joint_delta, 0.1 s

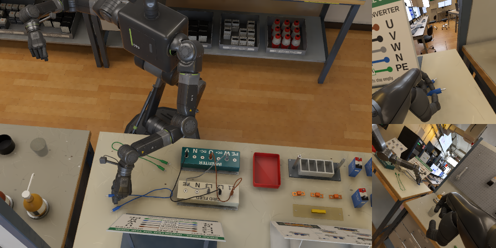R joints -14 67 37 113 118 -71 -43, 358 -354 252, 24 35 -91, 52 74 42, 10, tips 18 29 106, 17 65 108, 6 43 74, -10 40 66, -22 39 60. L joints 40 22 -28 75 9 -68 75, 648 258 29, 30 -29 -91, -70 -71 0, 1, tips 18 -35 106, 19 -57 107, 7 -45 62, -10 -42 56, -22 -41 51. Torso joints 368. Base. Camera 1025 894 1716, -44 -30 -85, -57 82 1

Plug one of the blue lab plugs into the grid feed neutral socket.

Rt500500500i500500500m500500500r500500499l500500500 L505501502508504487497499t500493497i501507496m500500500r500498499l501500500
